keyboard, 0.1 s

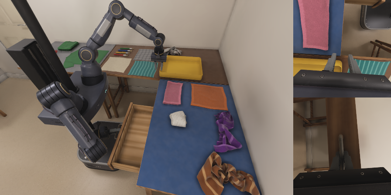R -239 871 516, 98 6 20, 6 -100 0, 10. L 64 622 907, 0 100 0, -98 -1 22, 33. Base. Camera 1589, -3 72 69, 100 5 0

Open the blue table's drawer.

R> a2 w1 x9
